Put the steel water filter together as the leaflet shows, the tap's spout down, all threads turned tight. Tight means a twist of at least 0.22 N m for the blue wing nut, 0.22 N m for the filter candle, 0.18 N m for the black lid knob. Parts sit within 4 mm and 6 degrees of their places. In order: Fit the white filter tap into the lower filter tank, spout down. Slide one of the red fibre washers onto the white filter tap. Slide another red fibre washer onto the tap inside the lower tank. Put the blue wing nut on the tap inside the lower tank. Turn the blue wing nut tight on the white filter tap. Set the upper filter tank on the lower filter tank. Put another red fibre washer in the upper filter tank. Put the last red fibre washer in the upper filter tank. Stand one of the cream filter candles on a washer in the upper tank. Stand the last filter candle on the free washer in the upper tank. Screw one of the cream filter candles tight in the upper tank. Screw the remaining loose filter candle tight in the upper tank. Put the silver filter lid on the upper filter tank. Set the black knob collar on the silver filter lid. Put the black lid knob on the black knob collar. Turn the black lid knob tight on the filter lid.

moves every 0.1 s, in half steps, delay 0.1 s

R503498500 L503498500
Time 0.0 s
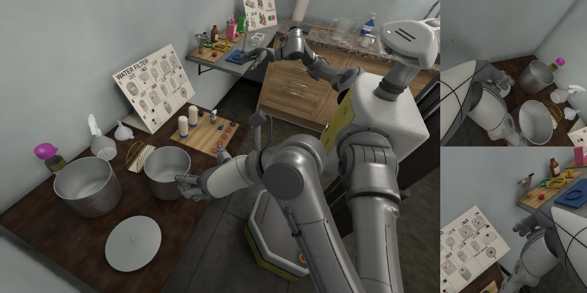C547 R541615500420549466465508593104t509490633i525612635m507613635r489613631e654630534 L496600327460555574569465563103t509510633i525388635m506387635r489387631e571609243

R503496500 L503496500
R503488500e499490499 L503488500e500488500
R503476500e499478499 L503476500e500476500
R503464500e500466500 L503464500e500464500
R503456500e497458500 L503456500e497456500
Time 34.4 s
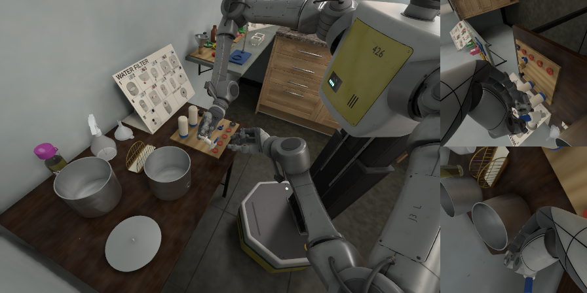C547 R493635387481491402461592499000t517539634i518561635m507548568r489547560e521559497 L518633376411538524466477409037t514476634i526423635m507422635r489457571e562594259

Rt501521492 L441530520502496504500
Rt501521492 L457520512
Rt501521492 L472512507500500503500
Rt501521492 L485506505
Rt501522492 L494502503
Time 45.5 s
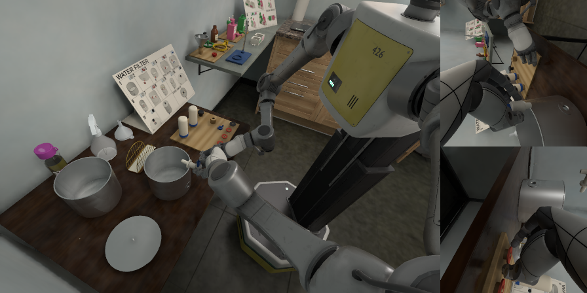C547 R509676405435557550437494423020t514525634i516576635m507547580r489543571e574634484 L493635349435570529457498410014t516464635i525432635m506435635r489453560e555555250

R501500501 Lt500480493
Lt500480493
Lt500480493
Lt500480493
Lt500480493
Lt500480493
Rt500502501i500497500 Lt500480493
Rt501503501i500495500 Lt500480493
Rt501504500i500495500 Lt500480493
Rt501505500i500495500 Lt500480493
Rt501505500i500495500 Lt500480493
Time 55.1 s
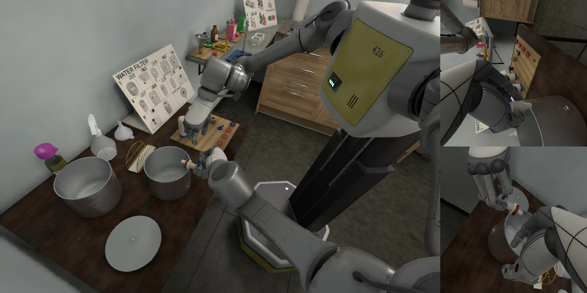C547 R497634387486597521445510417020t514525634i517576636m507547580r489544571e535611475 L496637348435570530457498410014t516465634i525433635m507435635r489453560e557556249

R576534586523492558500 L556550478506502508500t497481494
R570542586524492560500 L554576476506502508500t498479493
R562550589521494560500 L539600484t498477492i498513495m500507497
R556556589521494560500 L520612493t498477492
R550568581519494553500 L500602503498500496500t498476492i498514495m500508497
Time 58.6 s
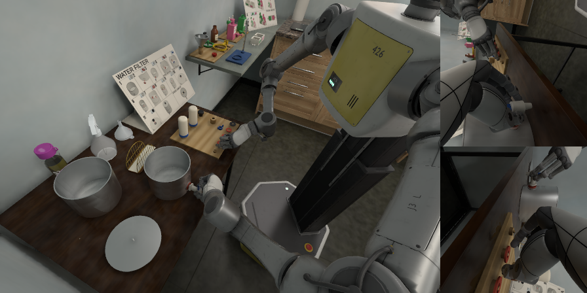C547 R515675417427557538451494413020t514525634i517576636m507547580r489544571e578623503 L493670350439573530456500410014t516465634i526433635m507435635r489453560e556582258

R503504500 L494498503t498480494
Lt498480494
Lt499481493
Lt499481493
Lt499481493
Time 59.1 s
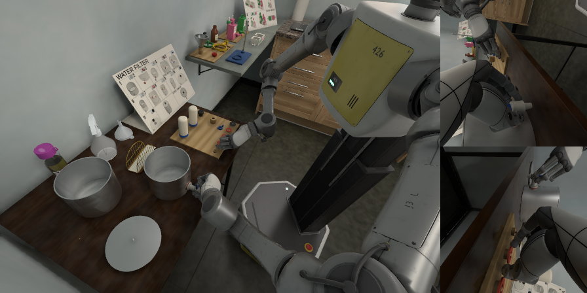C547 R515676417427557537451494413020t514525634i517576636m507547580r489544571e578623502 L492670350439573530456500410014t516465634i526433635m507435635r489453560e555582258

R500500500 Lt499481494
Lt499481494
R501500499 Lt499481494
Lt499481494
Lt499481494
Lt499481494
Lt499481493
Lt499481493
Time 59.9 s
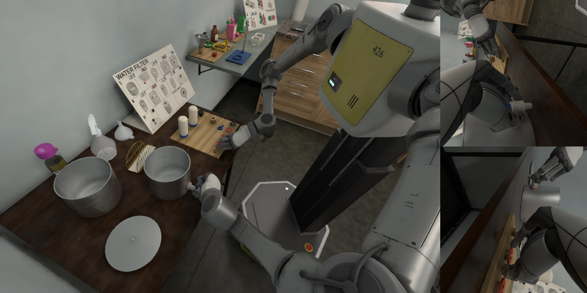C547 R515676417427557537451494413020t514525634i517576636m507547580r489544571e578624502 L492670350439573530456500410014t516465634i526433635m507435635r489453560e555582258

Lt499481494
Rt501503500i500496500 Lt499481494i497513495
Rt501505500i500494500 Lt499481494
Rt501505500i500493500 Lt499481494
Rt501505500i500493499 Lt499480494
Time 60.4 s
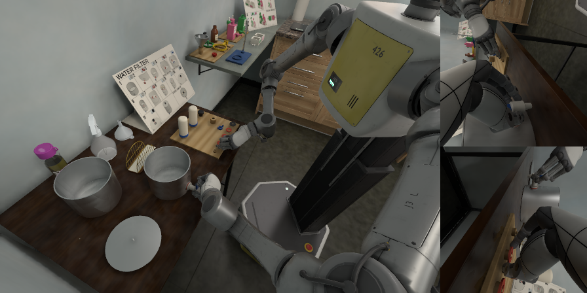C547 R515676417427557537451494413015t515528634i517571636m507547580r489544571e578624502 L492670350439573530456500410014t516465634i525434635m507435635r489453560e555582258

Rt500502500i500496499 Lt499480494i498512496
Rt501507498i501493498m500500498r500500498 Lt499480494
Rt501510497i501491497m500500496r500500497 Lt499480494
Rt501510498i501492498r500500497 Lt499480493
Rt501510498i501491498m500500497r500500497 Lt499480493
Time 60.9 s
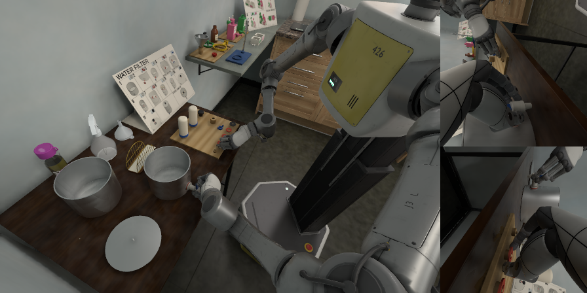C547 R515676417427557537451494413013t515529634i517569635m507547576r489544568e578624502 L492670350439573530456500410014t516465634i525433635m507435635r489453560e555582258

Rt501510498m500500497r500500497 Lt499480493
Rt500510498m500500497r500500497 Lt499481493
R501494501 Lt499481493
R501484501t500510498m500500497r500501497 Lt499481493
R501466501t500510498m500500497r500501497 Lt499481494
R500436500t500510498m500500497r500501497e486486512 Lt499481494
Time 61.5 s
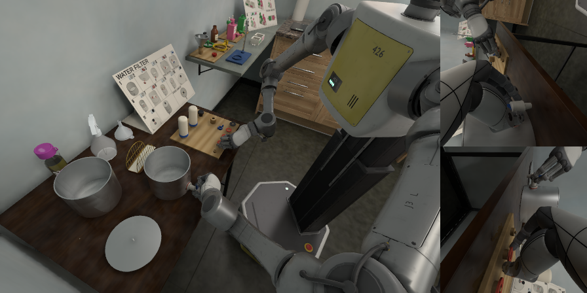C547 R515674417427557537451494413013t515529634i517569636m507547572r489544564e578623503 L492670350439573530456500410014t516465634i525433635m507435635r489453560e555582258

R497412497497500494500t500510498m500500497r500501498e474480514 Lt499481494
R490402491492502479500t500510498r500501498e458476508 Lt499480494
R482402484487506464500t500510498m500501498r500501499e439474496 Lt499480494
R478412477485506454500t500510498r500501499 Lt499480494
R476422470483506447500t500510498 Lt499480493
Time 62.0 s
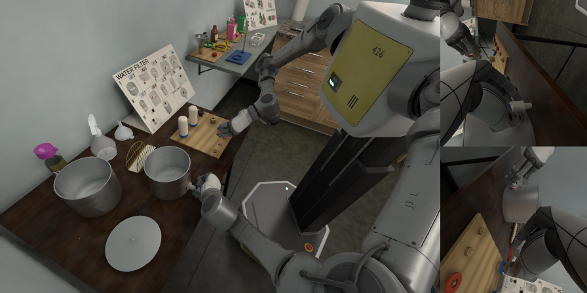C547 R513652415440572534448497415013t515529635i516569636m507548568r489546560e566616504 L492670350439573530456500410014t516465634i525433635m507435635r489453560e555582258

R473430464482506446500t500510498 Lt499480493
R464442454482506443500t500510498 Lt499481493
R450460439482506443500t500510497 Lt499481493
R440476421482506443500t500510497 Lt499481494
R429494406479506443500t500510498 Lt499481494
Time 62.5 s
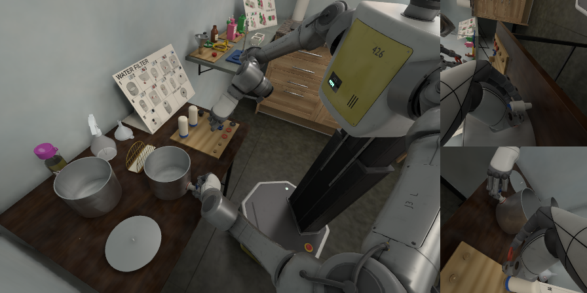C547 R504639402484596523446511417013t515529634i516569636m507548568r489546560e541607492 L492670350439573530456500410014t516465634i525433635m507435635r489453560e555582258

R422504396479506443500t500509498 Lt499481494
R419508396479508443500t500509498 Lt500480494
R419510396479508443500t500510498 Lt500480494
R419512396478508444500t500510498 Lt500480494
R426512403481506450500t500510498 Lt500480493
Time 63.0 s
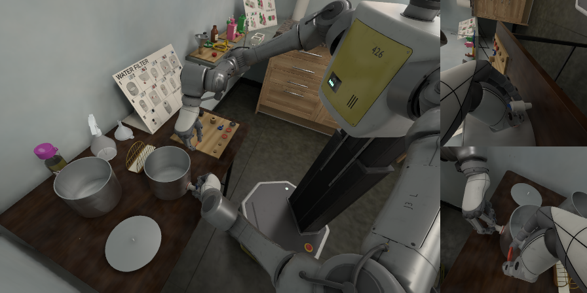C547 R485640374537593506451525417013t515529634i516569636m507548568r489546560e522600463 L492670350439573530456500410014t516465635i525433635m507435635r489453560e555582258

R440512421485506460500t500510498 Lt500480493
R459510447487506472500t500510498 Lt500481493
R483508477t500510497 Lt500481493
R497506497499502499500t499510497 Lt500481493
Rt499509498 Lt500481494
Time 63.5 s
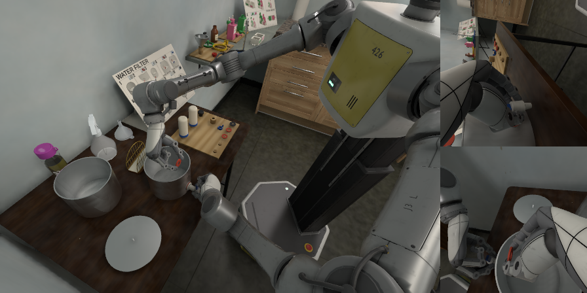C547 R474641358561579495455529415013t515529634i516569636m507548568r489546560e517595444 L492671350439573530456500410014t516465634i525433635m507435635r489453560e555582258

Rt499509498 Lt500481494
R502506504t499510498 Lt500481494
R502520504t499510498 Lt500480494
R503540503t499510498 Lt500480494
R503558503t499510498 Lt500480494
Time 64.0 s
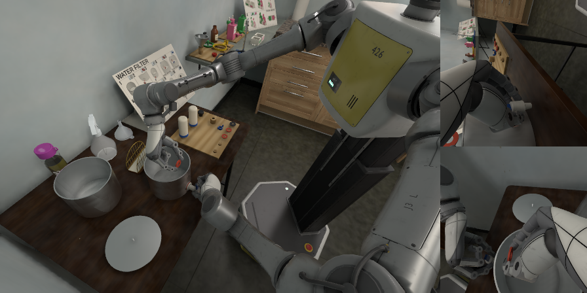C547 R474644358561579495455529415013t515529634i516569636m507548568r489546560e518597443 L492671350439573530456500410014t516465634i525433635m507435635r489453560e555582258

R503566503t499510498 Lt500480493
R503566503500500500500t499510498 Lt500480493
R503560503t499510497 Lt500480493
R503554503t499510497 Lt500481493
R503548503499500501500t499510497 Lt500481493
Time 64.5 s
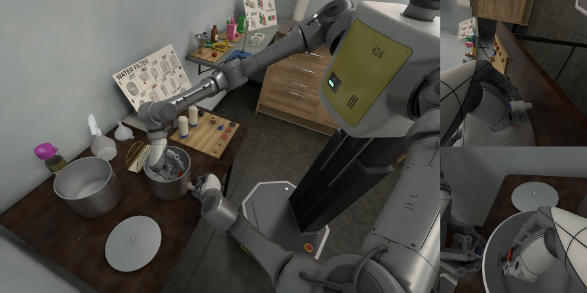C547 R474661358561579495456530415013t515529634i516569636m507548568r489546560e521601437 L492671350439573530456500410014t516465634i525433635m507435635r489453560e555582258

R504540501t499510498 Lt500481494
R504534501t499510498 Lt500481494
R504526501t499510498 Lt500481494
R504516504t499510498 Lt500480494
R503506503t499510498 Lt500480494
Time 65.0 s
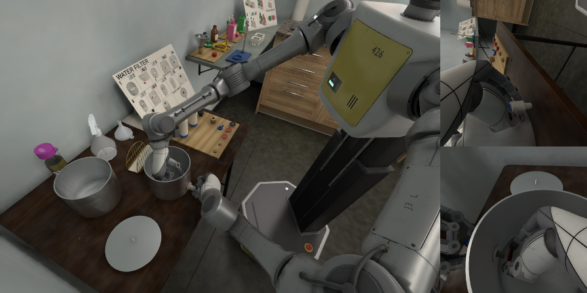C547 R475671358561579495456529415013t515529634i516569636m507548568r489546560e523603433 L492671350439573530456500410014t516465634i525433635m507435635r489453560e555582258

R503500503t499510498 Lt500480494
Rt499510498 Lt500480493
Rt499510497 Lt500480493
Rt499510497 Lt500480493
Rt499510497 Lt500481493
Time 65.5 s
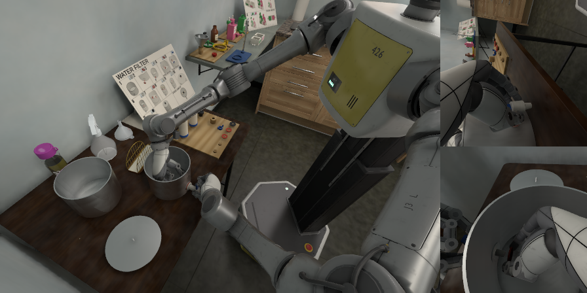C547 R475671358561579495456529415013t515529634i516569636m507548568r489546560e523603433 L492670350439573530456500410014t516465635i525433635m507435635r489453560e555582258

Rt499510498 Lt500481493
Rt499510498 Lt500481494
Rt499510498 Lt500481494
Rt499510498 Lt500481494
Rt499510498 Lt500480494
Rt499510498 Lt500480494
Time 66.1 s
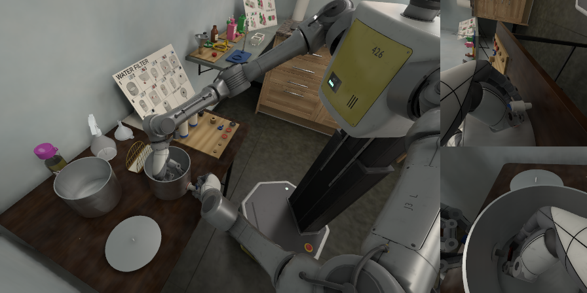C547 R475671358561579495456529415013t515529634i516569636m507548568r489546560e523603433 L492671350439573530456500410014t516465634i525433635m507435635r489453560e555582258

R507496501t499510498 Lt500480494
R508496500t499510497 Lt500480494
R511498499501500501500t498510497 Lt500480493
R513496498t498510497 Lt500480493
R514496497t498510498 Lt500480493
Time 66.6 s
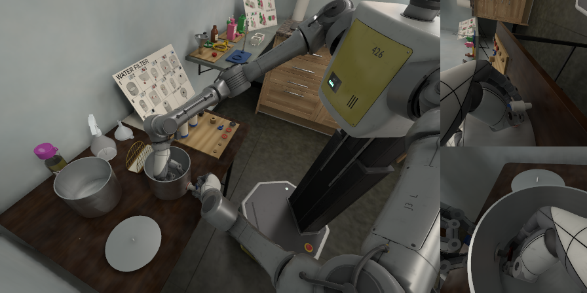C547 R476671357560580496455529415013t515529634i516569636m507548568r489546560e523604434 L492670350439573530456500410014t516465635i525433635m507435635r489453560e555582258

R513496498t498510498 Lt500480493
R511498499t498510498 Lt500480493
R510498498t498510498 Lt500480493
Rt498510498 Lt500480493
R504498501t498510497 Lt500480493
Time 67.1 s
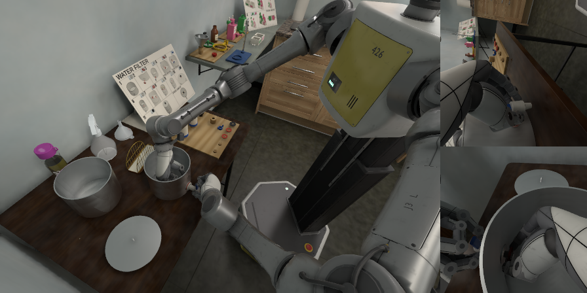C547 R478671356560580496455529415013t515529634i517569636m507548568r489546560e524605435 L492671350439573530456500410014t516465635i525433635m507435635r489453560e555582258

Rt498510498 Lt500480493
Rt498510498 Lt500480494
Rt498508498i501492498 Lt500480494
Rt499503499i500497499 Lt500480493
Rt500500499i500501500 Lt500480493
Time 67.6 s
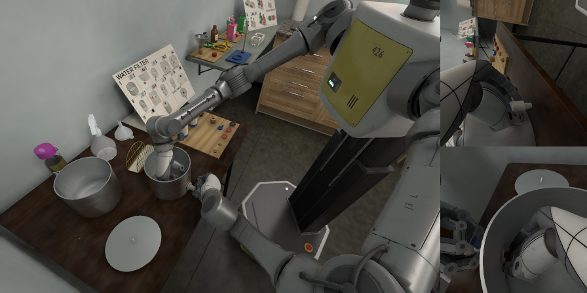C547 R478671356560580496455529415014t515529634i516569636m507548568r489546560e524605435 L492671350439573530456500410014t516465635i525433635m507435635r489453560e555582258

Rt500499500 Lt500480493m499506498
Ri500501500 Lt500480493
Rt500499500i500501500 Lt500481493
Rt500498500i500502500 Lt500481493
Rt499496500i500503500 Lt500481493
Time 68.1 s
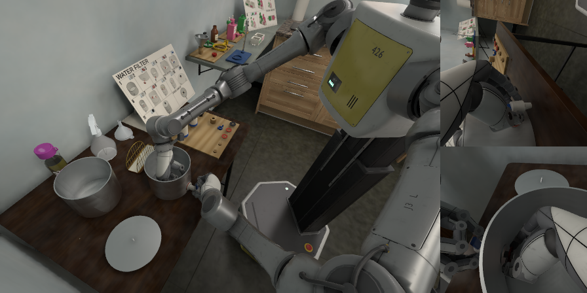C547 R478671356560580496455529415017t515527634i516572636m507548568r489546560e524605435 L492670350439573530456500410014t516465634i525433635m506435635r489453560e555582258

Rt499495500 Lt500481493
Lt500481493
Lt500481493
R500494503t499497500 Lt500481494
R497488503 Lt500481494
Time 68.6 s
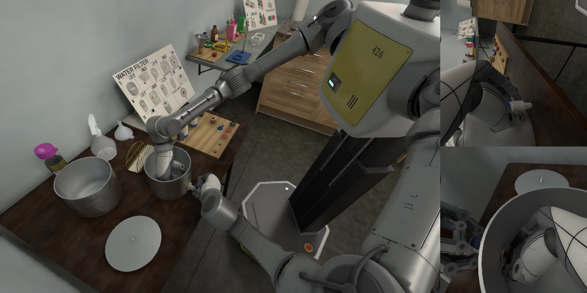C547 R478671356560580496456529415022t514523634i516574636m507548568r489546560e524605435 L492671350439573530456500410014t516465634i525433635m506435635r489453560e555582258

R494474503t500499500m500500501r500499501 Lt500481494
R494458503t500503500i500501500m500499506r500498505 Lt500481494
R497438503t501504500m499498508r500499506e482476516 Lt499481494
R500424503m499499508r500499506 Lt499481494
R503408506m499500506r500499506 Lt499481494
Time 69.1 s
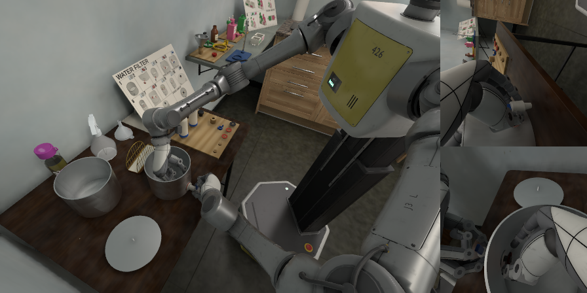C547 R476659356560580496455529415019t514526634i516575636m507546576r489545566e521601440 L492670350439573530456500410014t516465634i525433635m506435635r489453560e555582258

R506398508500498503500t500501500m500500502r500499505 Lt499481493
R517408532501492514500m500500502 Lt499481493
R534430564501486531500m500500502 Lt499481494
R551456593502482545500 Lt499481494
R562472610504478552500m500501501 Lt499481494
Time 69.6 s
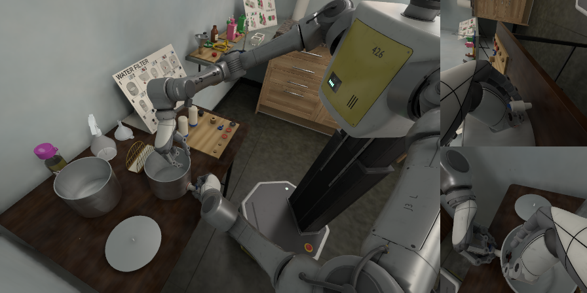C547 R483639371537593502457519411018t515526634i516576636m507546580r489544571e522600461 L492670350439573530456501410014t516465634i525433635m506435635r489453560e555582258

R566482617505474556500 Lt499481494
R566486617504474558500 Lt499481494
R566490617504474558500 Lt499481494
R565492619504474558500 Lt499481494
R564498620507474558500 Lt499481493
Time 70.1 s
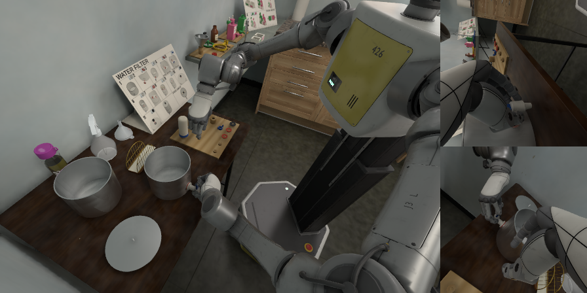C547 R496636398488599507471504405019t515526634i516576636m507547580r489544571e542603497 L492670350439573530456500410014t516465634i525433635m506435635r489453560e555582258

R564506620507474558500 Lt499481493m500506497
R561522618505476556500 Lt499481494
R559538616504476558500 Lt499481494
R558548615504476558500 Lt499481494
R556554614506476559500 Lt499481494
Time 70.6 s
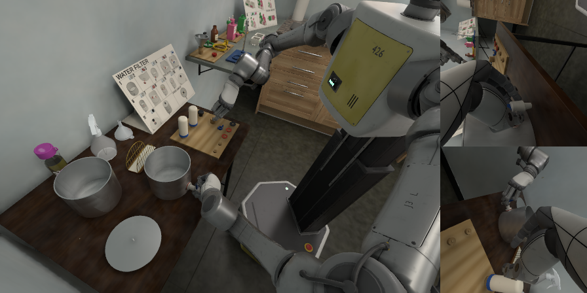C547 R510642431436576501494497400019t515526634i516576636m507547580r489544571e584598526 L492670350439573530456500410014t516465634i525433635m507435635r489453560e555582258

R550564602507478552500 Lt499481494
R542576584506482544500 Lt499481494
R528582553504490528500 Lt499481494
R514578523 Lt499481494
R503552506 Lt499481494
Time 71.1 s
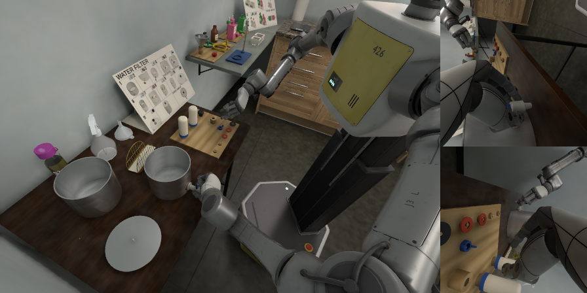C547 R516658446418557495505499400019t515526634i516576636m507547580r489544571e616601527 L492670350439573530456500410014t516465634i525433635m507435635r489453560e555582258

Lt499481494
Lt499481494
Lt499481494
Lt499481494i499512496
Lt499481494
R501500499 Lt499481494
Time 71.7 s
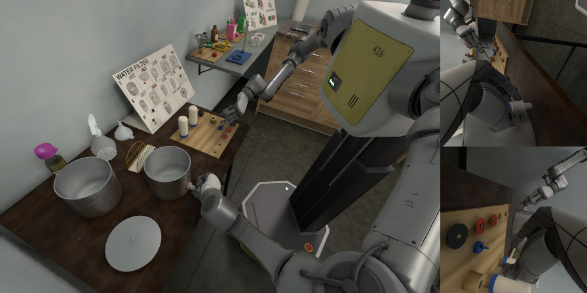C547 R516661446418557496505500400019t515526634i516576636m507547580r489544571e617603526 L492670350439573530456500410014t516465634i526433635m507435635r489453560e555582258

R500500497 Lt499481494
Lt499481494
Lt499481494
Lt499481494
Lt499481494
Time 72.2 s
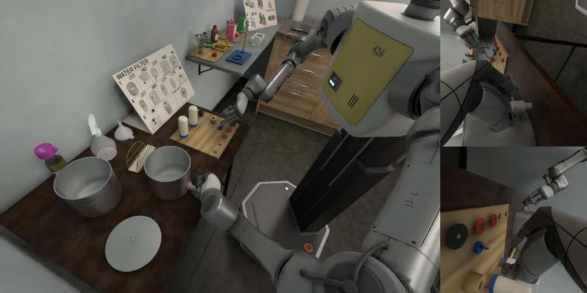C547 R516661446418557496505500400019t515526634i516576636m507547580r489544571e617603526 L492670350439573530456500410014t516465634i526433635m507435635r489453560e555582258

R503504500 Lt499481494
R503520500 Lt499481494
R501538499500498500500 Lt499481494
R500550500 Lt499481494
R500552500 Lt499481494
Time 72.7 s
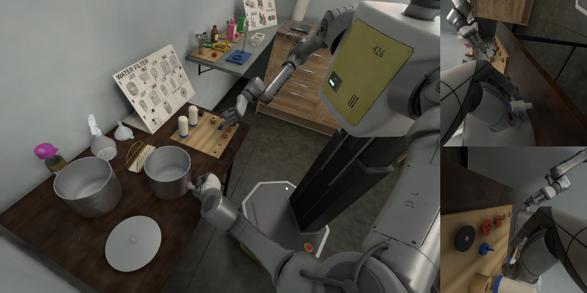C547 R516667445418557495506500400019t515526634i516576636m507547580r489544571e617606523 L492670350439573530456500410014t516465634i526433635m507435635r489453560e555582258

R503542500 Lt499481494
R503528500 Lt499481494
R503516500 Lt499481494
R501510499 Lt499481494
R501504499 Lt499481494
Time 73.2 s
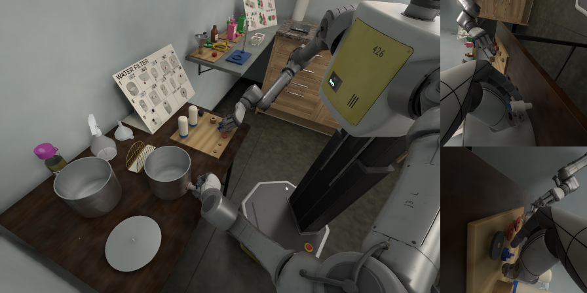C547 R516675446418557495506500400019t515526634i516576636m507547580r489544571e618611520 L492670350439573530456500410014t516465634i526433635m507435635r489453560e555582258

Lt499481494
Lt499481494
Lt499481494
Rt500502500i500496499 Lt499481494
Rt501504500i500493499 Lt499481494
R500498500t501504500i500494500 Lt499481494
Rt501504500 Lt500481494
